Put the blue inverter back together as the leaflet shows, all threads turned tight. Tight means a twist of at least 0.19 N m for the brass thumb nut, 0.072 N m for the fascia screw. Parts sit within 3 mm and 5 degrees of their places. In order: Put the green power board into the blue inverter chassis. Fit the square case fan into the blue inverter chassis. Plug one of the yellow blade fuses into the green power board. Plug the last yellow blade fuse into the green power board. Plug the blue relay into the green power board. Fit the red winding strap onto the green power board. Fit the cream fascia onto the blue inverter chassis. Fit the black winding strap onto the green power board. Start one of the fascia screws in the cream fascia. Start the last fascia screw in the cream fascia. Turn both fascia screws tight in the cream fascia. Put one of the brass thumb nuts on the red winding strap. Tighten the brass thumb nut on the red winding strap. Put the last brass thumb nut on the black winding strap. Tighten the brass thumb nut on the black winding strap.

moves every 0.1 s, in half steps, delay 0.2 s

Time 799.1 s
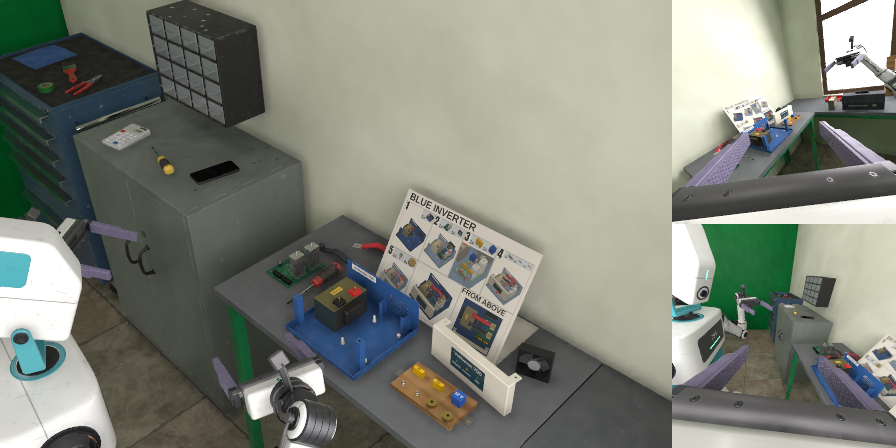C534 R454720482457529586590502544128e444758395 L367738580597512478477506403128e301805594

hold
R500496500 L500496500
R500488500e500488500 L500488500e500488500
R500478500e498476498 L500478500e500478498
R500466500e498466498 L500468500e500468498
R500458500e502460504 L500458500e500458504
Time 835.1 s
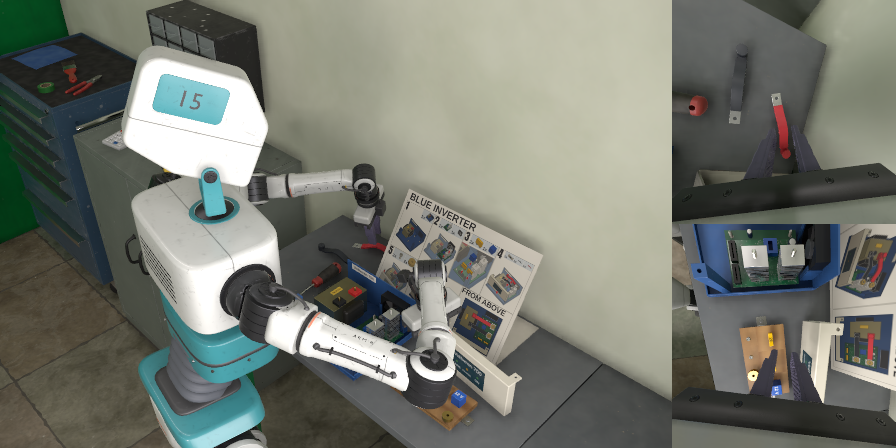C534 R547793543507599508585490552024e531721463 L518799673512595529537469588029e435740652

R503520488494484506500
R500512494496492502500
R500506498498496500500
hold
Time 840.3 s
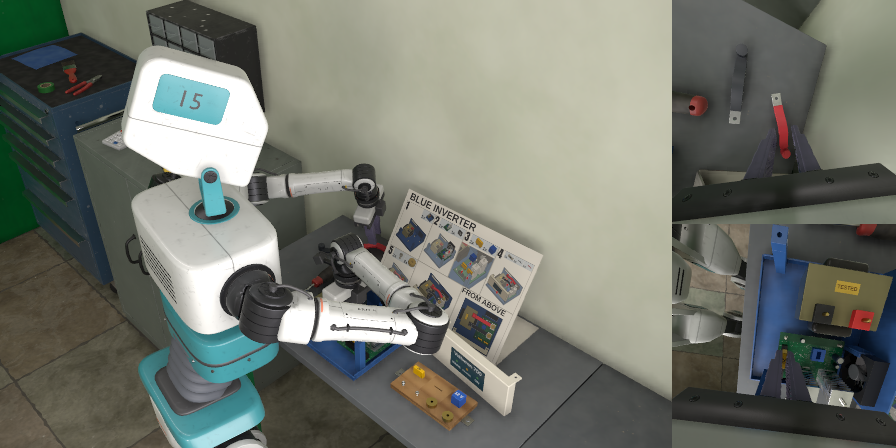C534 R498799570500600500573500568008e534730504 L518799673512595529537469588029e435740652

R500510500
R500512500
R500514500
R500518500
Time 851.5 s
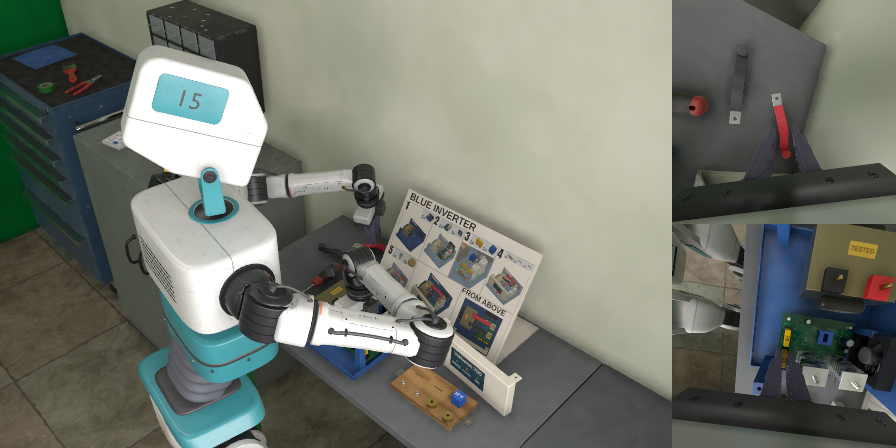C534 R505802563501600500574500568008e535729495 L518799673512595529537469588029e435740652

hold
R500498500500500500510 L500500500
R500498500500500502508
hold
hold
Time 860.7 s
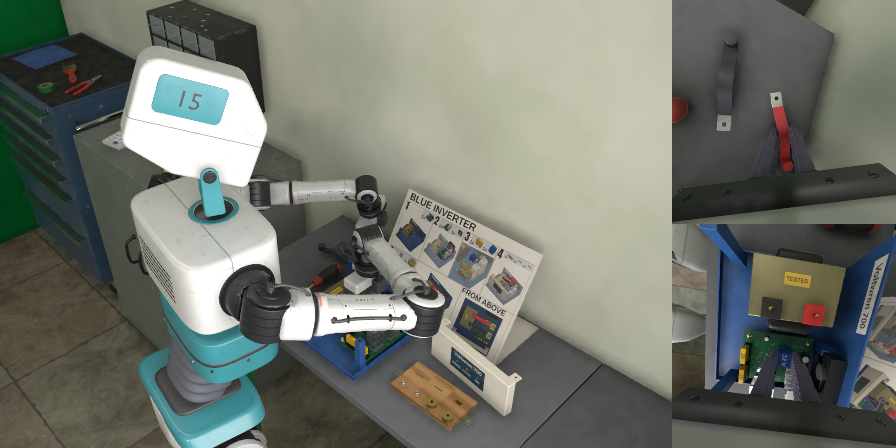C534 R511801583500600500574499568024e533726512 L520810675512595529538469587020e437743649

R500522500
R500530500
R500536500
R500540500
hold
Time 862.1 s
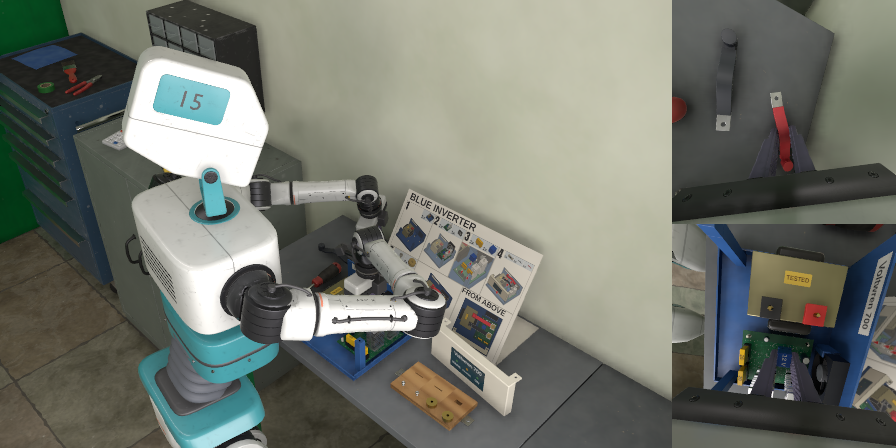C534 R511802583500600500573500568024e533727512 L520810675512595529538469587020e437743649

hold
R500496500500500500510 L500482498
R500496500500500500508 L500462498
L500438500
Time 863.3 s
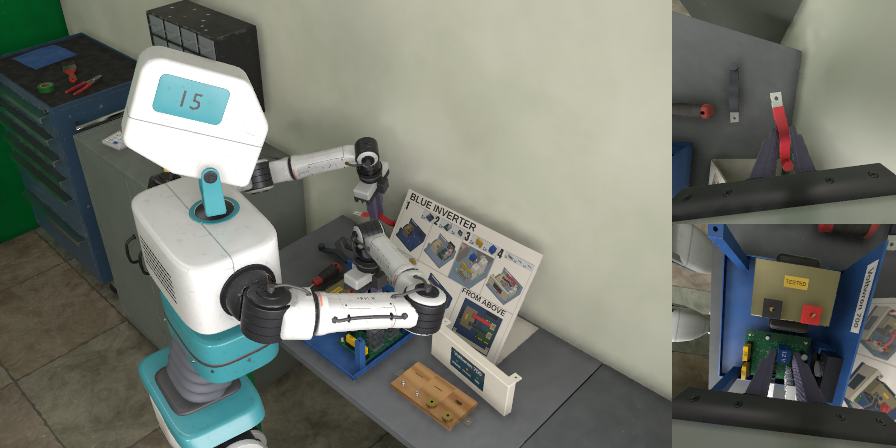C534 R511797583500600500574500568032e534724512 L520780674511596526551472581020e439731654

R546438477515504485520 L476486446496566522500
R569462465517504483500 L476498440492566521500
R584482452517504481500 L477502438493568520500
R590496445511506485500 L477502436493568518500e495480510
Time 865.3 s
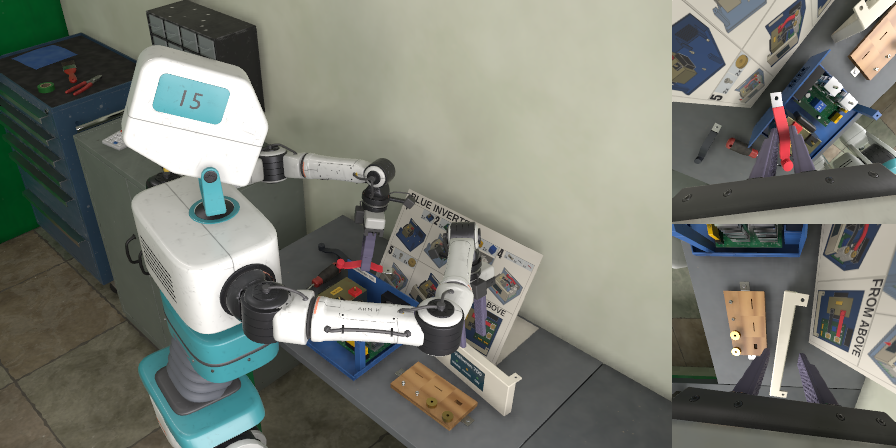C534 R568781546511598484582500558052e538711485 L509776608485598489495488401020e451719646

L512504443478562496500
L510510453480554497500
L506518468484544495500
L503520484490526495500
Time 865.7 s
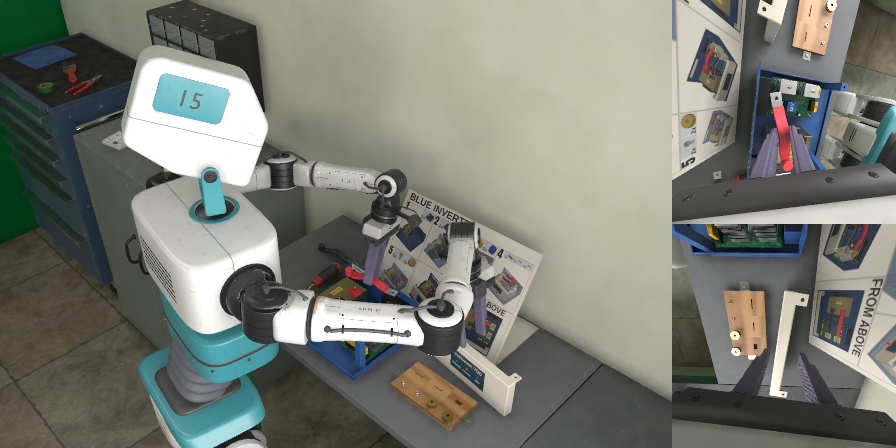C534 R568781546511598484582500558052e538711485 L512777595480596482448474419020e458720638

L500518496496510498500
L500512500498504500500
hold
hold
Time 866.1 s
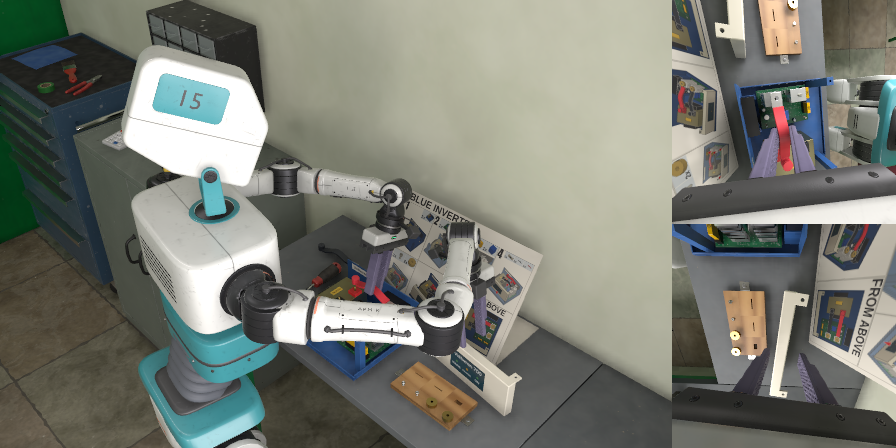C534 R568781546511598484582500558052e538711485 L513781590478595479431470435020e459723635

hold
R501518492 L498504502500498504500
R501536484 L498510502498496506500
R501542484 L500512500
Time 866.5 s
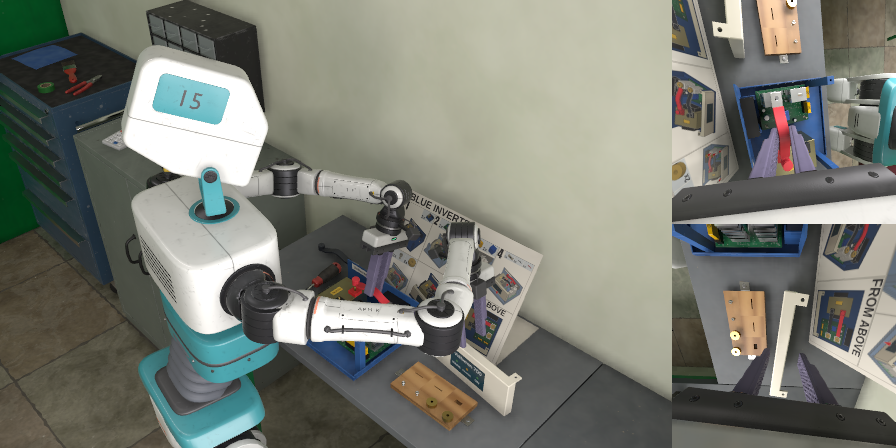C534 R568781545511598484582500558052e538711485 L513781590477595479431469435020e459723635

R501542488 L500508500
R502536494500502500500 L500506502
R504530494 L500506502
R504520498 L500506500
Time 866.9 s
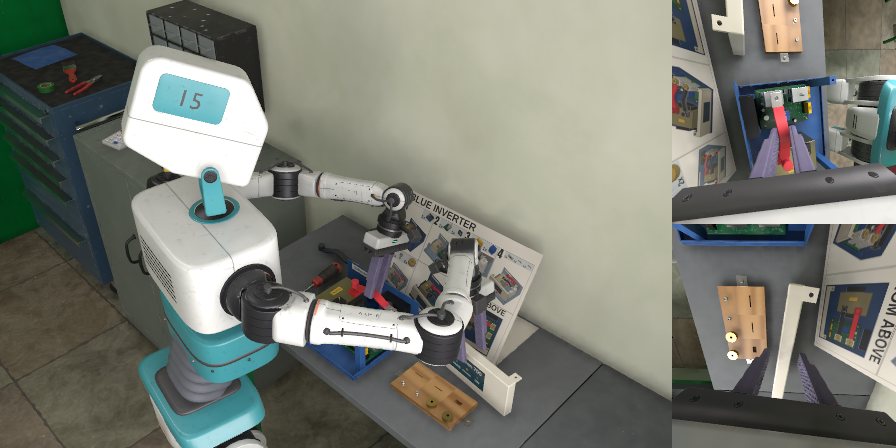C534 R568790542511598484582500558052e537715483 L512783590476594477432467434020e460724634

R502514498 L500504500
R500508498 L500502500
hold
hold
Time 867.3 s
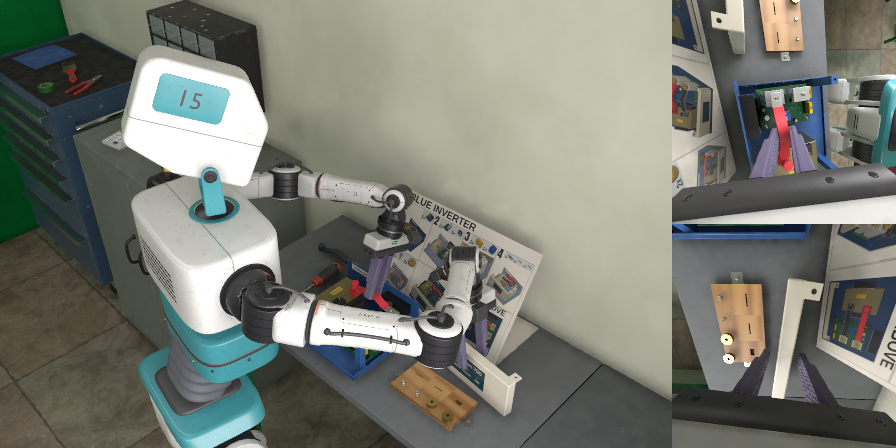C534 R569795542511598484582500557052e537717483 L512784590475594477432467434020e459724634

R500500500500500500460
R500500500500500500460
R500500500500500500460
R500498502500500500460
R500498502500500500474
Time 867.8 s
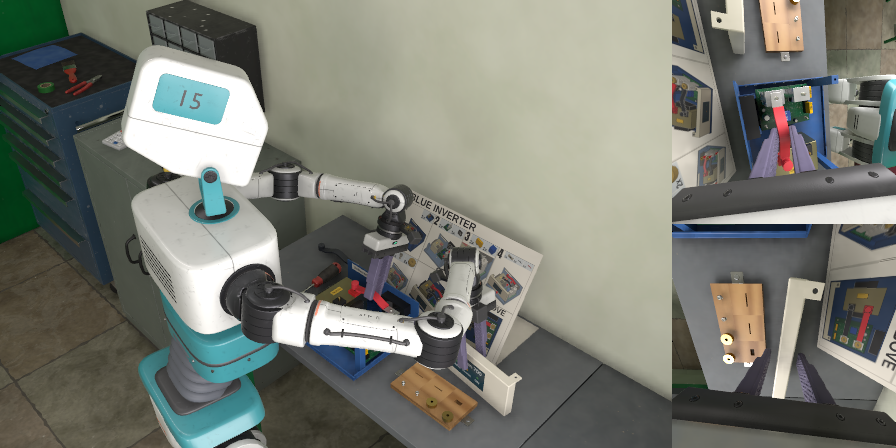C534 R569795542511598484582500557037e537717483 L512785590475594477432467434020e459724634

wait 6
R500498500
hold
hold
L500506500
L500512500
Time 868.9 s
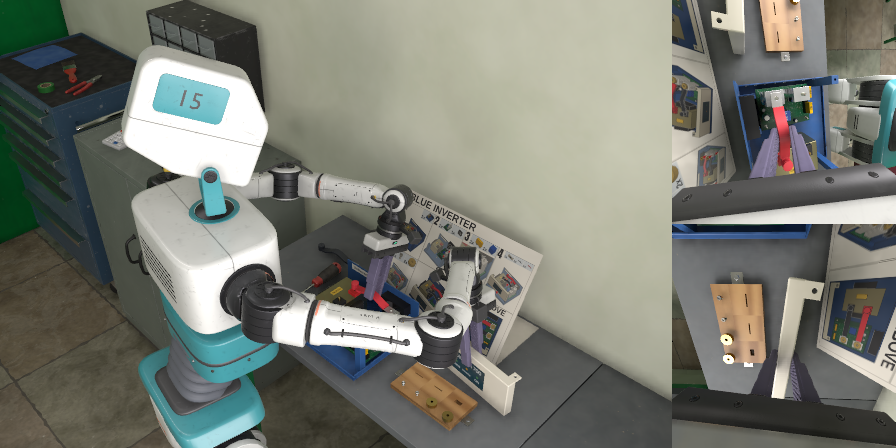C534 R569795542511598484582500557023e537717483 L512785590475594477432467434020e459725634

L500512500
L500508500
hold
L500504500
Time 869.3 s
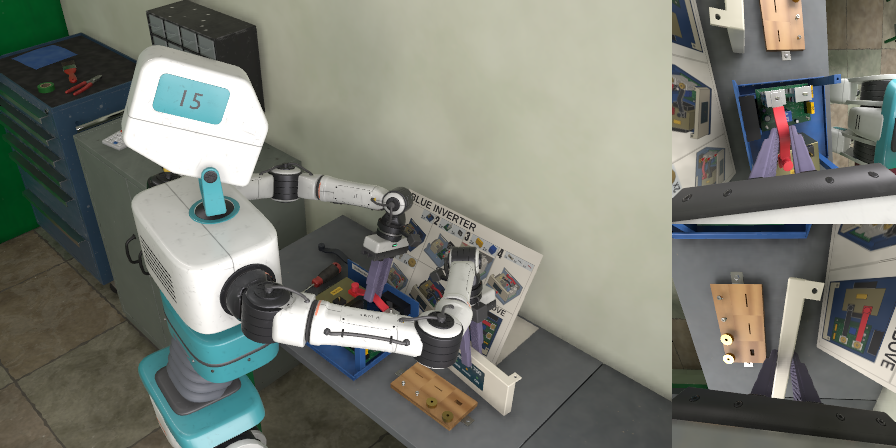C534 R569795542511598484582500557023e537717483 L512786590476594477432467434020e459725634

hold
hold
L500504500502500500515
hold
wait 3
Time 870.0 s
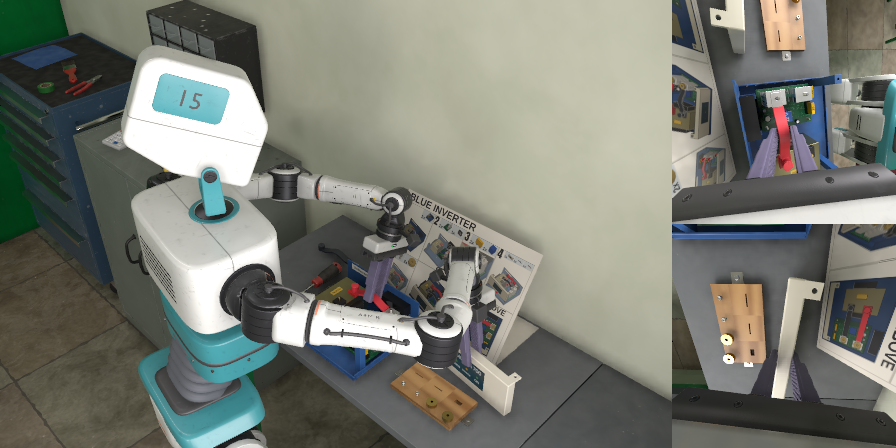C534 R569795542511598484582500557023e537717483 L512787590476594477432467434034e459726634

hold
R500488500
R500472500
R498450500 L502492502
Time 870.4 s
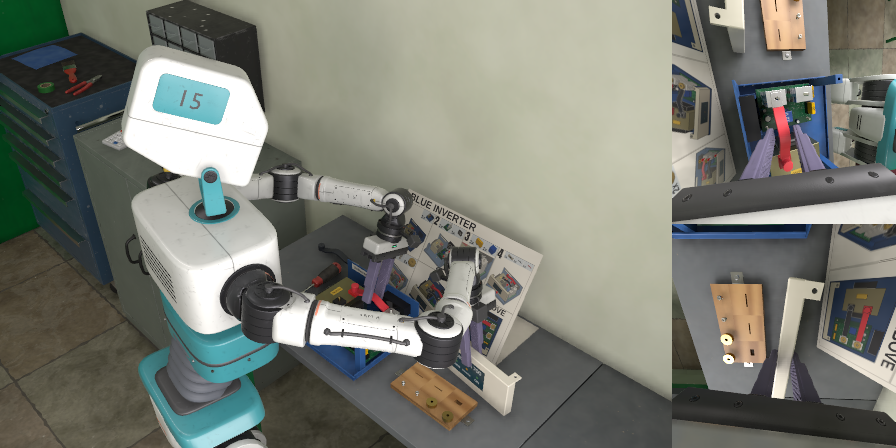C534 R569794542511598484582500557023e537717483 L512787590476594478432467434035e459726634

R498430500500498500500 L506478504
R490412503 L506464506
R473404508500496500500 L501454508500498496500
R453410515 L496454522501498492494
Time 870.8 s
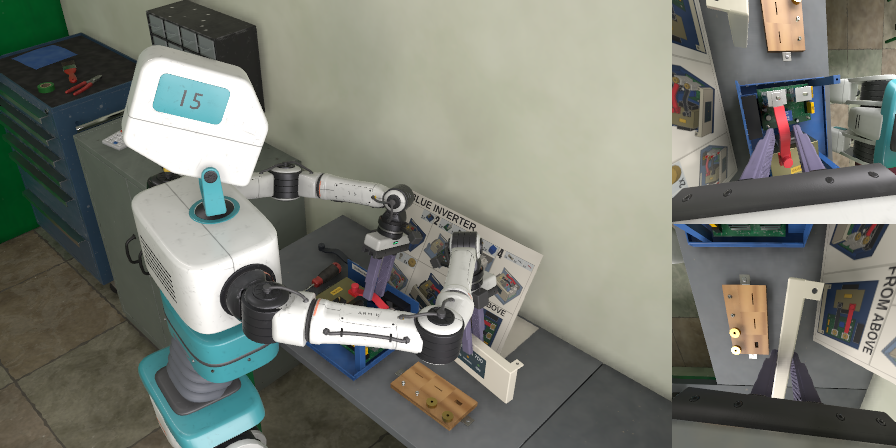C534 R568782542511598484582500558023e537713481 L513784591476594477432467434035e460724634

R432424521500498500500 L487460541501498492500
R416446528500496502500e501470512 L481478563501496490500
R405468531498496502500e501458520 L474500582501496488500
R399482535498496502500e502464530 L469514594501496488500
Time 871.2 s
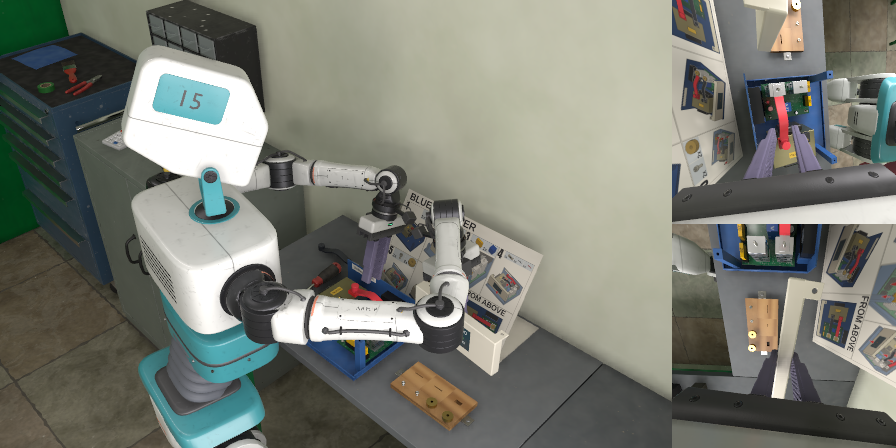C534 R556764546512598485580499560023e537706481 L512775598482596478432472433029e456720640

R395490534500496502500e501468536 L469518600501496488500
R395494534e501472540 L469520600501496486500
R395494532500496500500e498478554 L469522600501496486500
R395494534 L469522600501496488500
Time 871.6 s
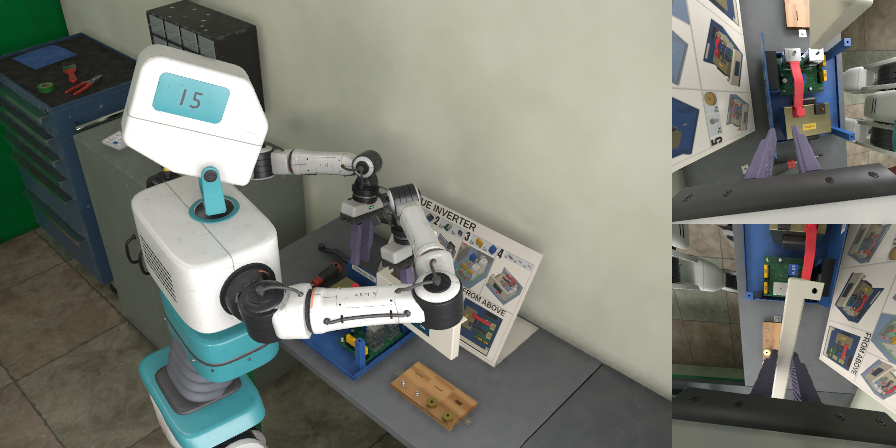C534 R531760553512598485578500562023e537696490 L504778621494597478431480430029e437722658

R397492534500496502500 L469520600501496488500
R397492534 L469518600501496486500
R395492534502496502500 L469520600501496486500
R397492533 L471520598501494486500
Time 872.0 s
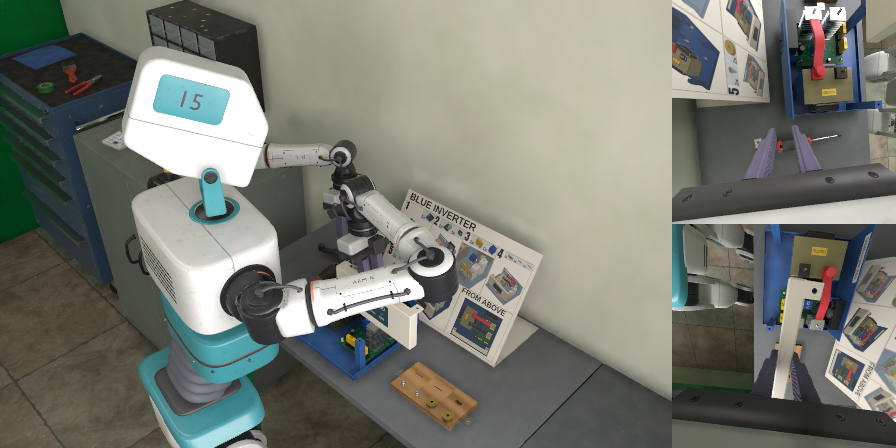C534 R511758560513598485576500564023e536694501 L497782641504598479432487428029e423724665

R403494531500496500500 L471520592501494488500
R414502528 L476526578501496488500
R430516523500498502500 L481538561503498490500
R455538515 L487544541503498492500
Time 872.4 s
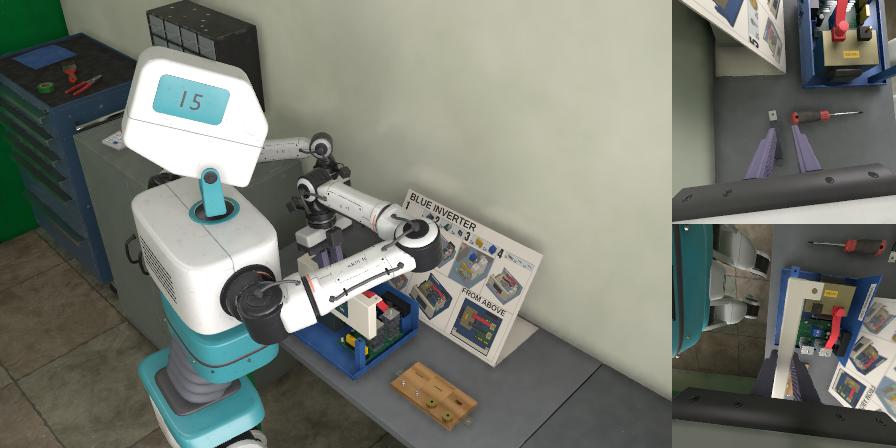C534 R488757566513598486575500567023e532691519 L491787662514597480434494425029e408725669

R479564508502498502500 L494544524500496494500
R492576503 L499536510500498494500
R498574500 L500526504
R500562500 L500516502
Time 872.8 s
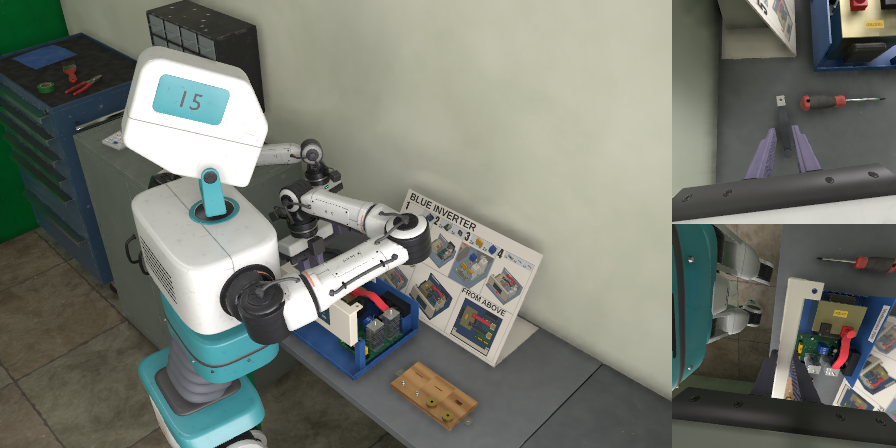C534 R480768569513598486574500567023e528695530 L488796670520596481435499424029e401727669

R500552500e500518504
R500538500e495514508
R500524500 L500498498500498498500
R500514500
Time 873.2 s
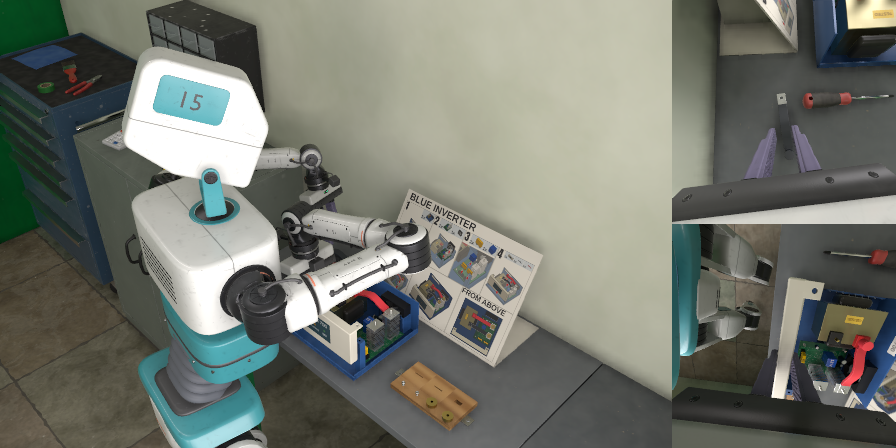C534 R480782569513598486574500567023e528702531 L488799670522596481435500424029e400729669

R500506500 L498500500500500500500
hold
L500500500
hold
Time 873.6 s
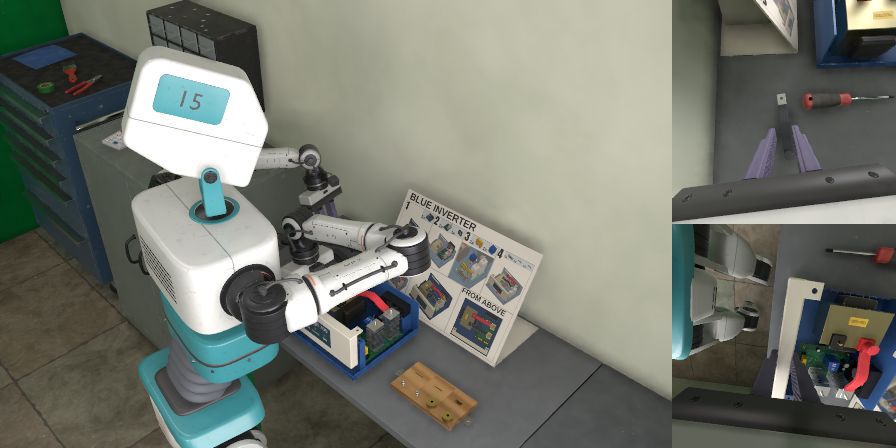C534 R480784569512598486574500567023e528704532 L488799670522596481435500424029e399729669

R502504500 L502510496
R506512502500500498500 L507530490500502500500
R506518502500500496500 L511542487
R506520502502500496500 L511540489
R506518502 L509530493
